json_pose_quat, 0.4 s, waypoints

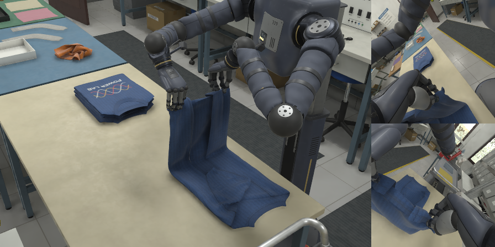R 498 62 1087, 0 0 -100, -26 96 0, 2, tips 15 34 125, 22 52 126, 2 50 127, -13 48 122, -28 49 109. L 301 7 1088, 0 0 -100, -26 96 0, 0, tips 14 -37 125, 22 -53 126, 1 -51 125, -13 -47 122, -27 -49 109. Base. Camera 927 1193 1783, -32 -78 -54, -93 37 0
{"right": {"position": [0.498, 0.062, 1.087], "rotation": [0.001, -0.133, 0.991, 0.001], "gripper": 0.002, "thumb": [0.015, 0.034, 0.125], "index": [0.022, 0.052, 0.126], "middle": [0.002, 0.050, 0.127], "ring": [-0.013, 0.048, 0.122], "little": [-0.028, 0.049, 0.109]}, "left": {"position": [0.301, 0.007, 1.088], "rotation": [0.001, 0.133, -0.991, -0.001], "gripper": 0.000, "thumb": [0.014, -0.037, 0.125], "index": [0.022, -0.053, 0.126], "middle": [0.001, -0.051, 0.125], "ring": [-0.013, -0.047, 0.122], "little": [-0.027, -0.049, 0.109]}, "base": [0.000, 0.000, 0.000]}

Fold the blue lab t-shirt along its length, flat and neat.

{"right": {"position": [0.495, 0.070, 1.097], "rotation": [0.001, -0.132, 0.991, 0.002], "gripper": 0.000, "thumb": [0.021, 0.078, 0.101], "index": [0.018, 0.026, 0.113], "middle": [0.005, 0.036, 0.119], "ring": [-0.013, 0.047, 0.122]}, "left": {"position": [0.298, 0.015, 1.097], "rotation": [0.003, 0.133, -0.991, -0.003], "thumb": [0.020, -0.079, 0.101], "index": [0.018, -0.028, 0.114], "middle": [0.005, -0.039, 0.119]}}
